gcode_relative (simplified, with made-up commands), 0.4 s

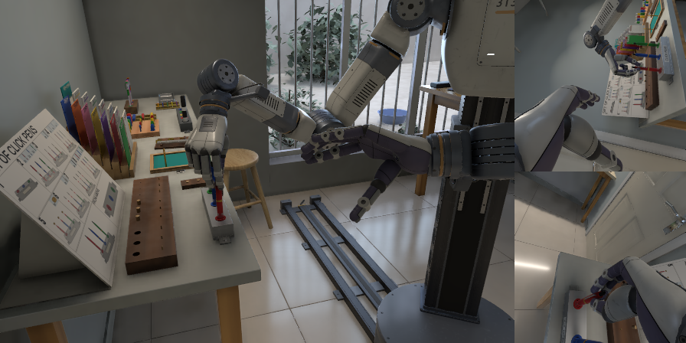R 440 -563 123, 0 0 -100, 98 18 0, 3, tips 15 37 124, 24 56 126, 6 54 125, -10 40 63, -21 39 57. L 563 -299 208, 48 -71 -52, 51 71 -49, 96, tips 15 12 123, 21 -106 124, 4 -106 125, -13 -107 122, -28 -104 102. Base. Camera 1085 -207 453, -85 -35 -39, -36 93 -4

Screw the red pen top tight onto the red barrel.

T1 G91 G1 X1.1 Y0.7 Z-0.5 A-0.2 B0.4 C-31.4 S0.0
T1 M100 (index) -0.4 -1.0 -0.2
T1 M100 (middle) 0.1 -1.0 -0.1
T1 M100 (ring) 0.1 -0.1 -2.7
T1 M100 (little) -0.5 0.3 -2.2
